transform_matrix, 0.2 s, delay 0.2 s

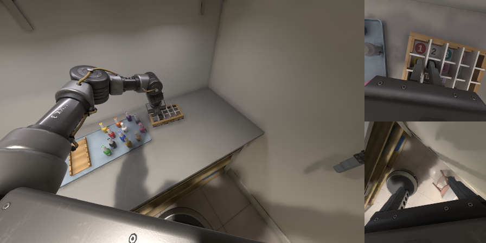R 364 -518 229, 0 0 -100, 0 -100 0, 110. L 678 284 47, 29 19 -94, 53 -85 0, 18. Base. Head 10 48. Camera 128 14 619, 66 12 -74, 17 -98 0
right matrix: 1.000 -0.001 0.000 0.364 -0.001 -1.000 -0.001 -0.518 0.000 0.001 -1.000 0.229; gripper: 0.110
left matrix: 0.796 0.532 0.290 0.678 0.499 -0.847 0.185 0.284 0.344 -0.003 -0.939 0.047; gripper: 0.018
base: 0.000 0.000 0.000
head: 0.175 0.833

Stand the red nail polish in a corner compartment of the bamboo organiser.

left matrix: 0.795 0.532 0.290 0.678 0.499 -0.847 0.185 0.285 0.344 -0.002 -0.939 0.056
head: 0.174 0.833
